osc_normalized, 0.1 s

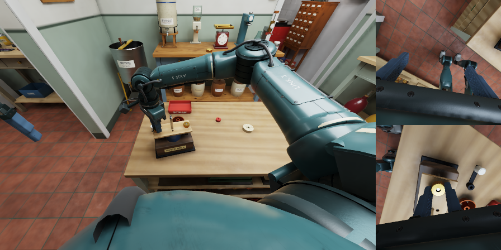R 484 -50 148, 0 0 -100, 95 31 0, 25. L 421 292 300, 0 0 -100, 0 -100 0, 110. Base. Head -23 46. Camera 104 -31 531, 64 -27 -72, -39 -92 0

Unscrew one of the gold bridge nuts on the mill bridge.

[0.000, 0.000, 0.000, -0.001, -0.001, 0.329, 1.00, 0.000, 0.000, 0.000, 0.000, 0.000, 0.000, -1.00, 0.000, 0.000, 0.000, 0.000, 0.000]
